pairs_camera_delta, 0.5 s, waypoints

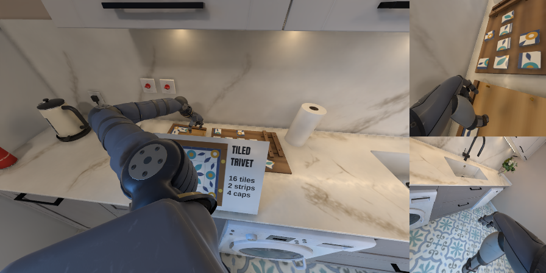R 521 462 -20, 0 73 68, 91 -28 30, 96, tips 15 -12 123, 21 106 124, 4 106 125, -13 107 122, -28 104 102. L -57 -43 835, -16 71 69, -78 33 -53, 35, tips 15 -12 125, 15 -81 126, 7 -43 74, -10 -40 66, -22 -39 60. Base. Head 66 43. Camera 601, 0 -73 -68

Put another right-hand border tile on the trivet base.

R: position x=+0 y=+0 z=+0 | L: position x=+96 y=-15 z=+22 rotation rx=+6.5 ry=-23.1 rz=-20.6 grip=+1 thumb thumb_x=+0 thumb_y=+1 thumb_z=+0 index index_x=+0 index_y=+0 index_z=+0 middle middle_x=+0 middle_y=+0 middle_z=+0 ring ring_x=+0 ring_y=+0 ring_z=+0 little little_x=+0 little_y=+0 little_z=+0 | base forward=+0 left=+0 turn_left=+0.0
